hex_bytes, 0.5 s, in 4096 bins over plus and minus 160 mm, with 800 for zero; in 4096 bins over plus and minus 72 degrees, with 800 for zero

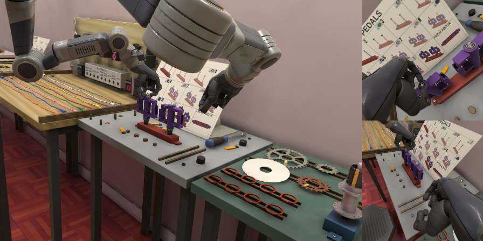R 69 212 775, -47 88 2, 5 0 100, 14, tips 17 26 106, 17 67 108, 6 43 74, -10 40 66, -21 39 59. L -101 266 1085, 1 100 2, -79 2 -61, 6, tips 18 -32 106, 18 -61 107, 6 -45 63, -10 -43 56, -22 -42 50. Base. Camera 390, 3 30 95, 100 -9 0

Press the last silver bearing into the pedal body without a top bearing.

800800800800800800DA5800800800800800800800800800800800800800800800800806802800800800E767E58558197F2790822800800800800800800800800800800800800
